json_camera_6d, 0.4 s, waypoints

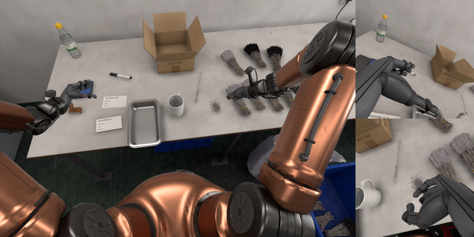R 212 -92 786, -84 35 40, 32 -27 91, 8, tips 14 24 90, 15 54 91, 5 37 62, -8 34 55. L -337 -114 696, 85 -23 48, 50 65 -57, 81, tips 13 10 103, 18 -89 104, 3 -89 105, -11 -90 102. Camera 809, 0 -50 -87
{"right": {"position": [0.212, -0.092, 0.786], "rotation": [-0.429, -0.897, -0.111, 0.323, -0.267, 0.908], "gripper": 0.008, "thumb": [0.014, 0.024, 0.090], "index": [0.015, 0.054, 0.091], "middle": [0.005, 0.037, 0.062], "ring": [-0.008, 0.034, 0.055]}, "left": {"position": [-0.337, -0.114, 0.696], "rotation": [0.184, -0.720, -0.669, 0.500, 0.655, -0.567], "gripper": 0.081, "thumb": [0.013, 0.010, 0.103], "index": [0.018, -0.089, 0.104], "middle": [0.003, -0.089, 0.105], "ring": [-0.011, -0.090, 0.102]}}

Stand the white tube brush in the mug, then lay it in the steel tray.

{"right": {"position": [0.132, -0.102, 0.876], "rotation": [-0.527, -0.837, 0.146, 0.669, -0.302, 0.679], "gripper": 0.010, "thumb": [0.014, 0.023, 0.090], "index": [0.014, 0.055, 0.092], "middle": [0.005, 0.037, 0.062], "ring": [-0.008, 0.034, 0.055]}, "left": {"position": [-0.337, -0.114, 0.696], "rotation": [0.184, -0.720, -0.670, 0.499, 0.655, -0.567], "gripper": 0.081, "thumb": [0.013, 0.010, 0.103], "index": [0.018, -0.089, 0.104], "middle": [0.003, -0.089, 0.105], "ring": [-0.011, -0.090, 0.102]}}
